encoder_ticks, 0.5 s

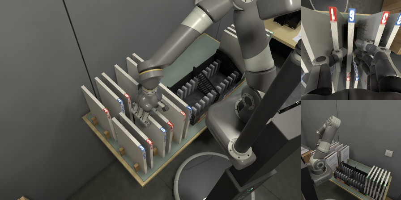R joints 0 34 74 122 -56 60 -27, 264 393 331, -2 6 -100, -30 95 6, 22, tips 0 -24 175, 30 21 178, 0 21 178, -30 21 178. Torso joints 977. Base. Camera -269 612 1261, 53 -23 -82, -42 -91 -2
2053,2433,2891,3441,1407,2731,1739,22,0,-24,175,30,21,178,0,21,178,-30,21,178,977,0,0,2048

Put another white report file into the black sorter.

2036,2441,2867,3453,1393,2701,1770,22,0,-24,176,30,21,178,0,21,178,-30,21,177,977,0,0,2048
